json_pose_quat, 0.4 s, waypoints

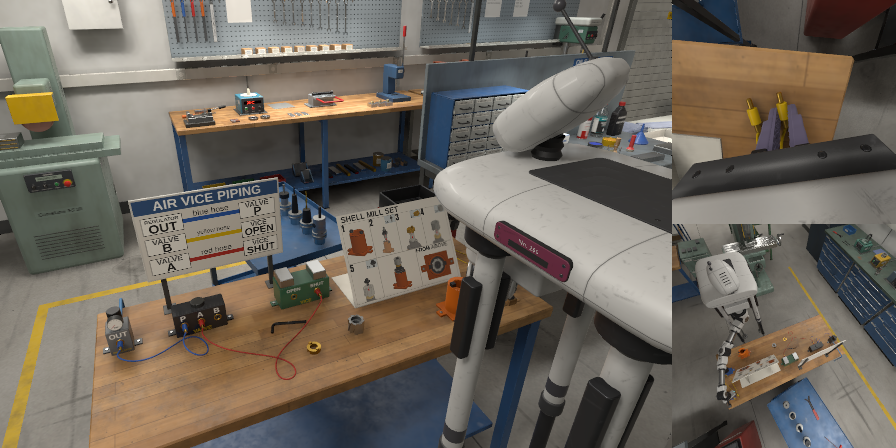R 866 -346 14, 17 6 -98, 32 -95 0, 12. Base. Camera -383 663 880, 82 -35 -46, -40 -92 0
{"arm": {"position": [0.866, -0.346, 0.014], "rotation": [0.015, -0.982, -0.162, -0.091], "gripper": 0.012}, "base": [0.000, 0.000, 0.000]}

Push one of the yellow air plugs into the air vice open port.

{"arm": {"position": [0.867, -0.346, 0.041], "rotation": [0.015, -0.982, -0.162, -0.092], "gripper": 0.000}}
